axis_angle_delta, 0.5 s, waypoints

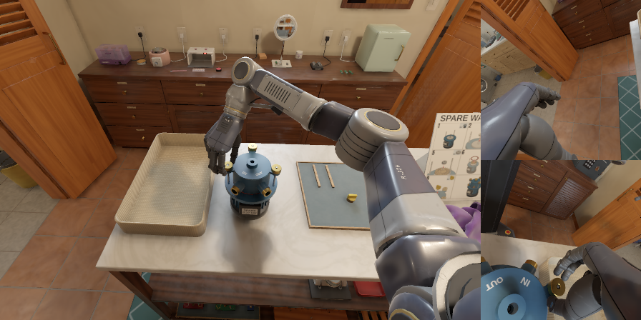R 519 -57 206, 0 1 -100, -68 74 1, 31, tips 15 24 124, 24 70 126, 7 70 125, -10 40 66, -22 39 59. L 379 442 307, 0 0 -100, -94 -35 0, 96, tips 15 12 123, 21 -106 124, 4 -106 125, -13 -107 122, -28 -104 102. Base. Head -12 45. Camera 101 -2 641, 69 -15 -70, -21 -98 1

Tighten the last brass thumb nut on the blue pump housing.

right position: 0.0 -0.2 0.0; rotation: -0.24 -0.14 0.96 1.6; gripper: 2.1; thumb: 0.0 0.5 0.0; index: 0.0 -0.6 0.0; middle: 0.0 -0.5 0.0; ring: 0.0 0.0 -0.1; little: 0.0 0.0 -0.1
left position: -0.1 -0.1 0.1
base: 0.0 0.0 0.0
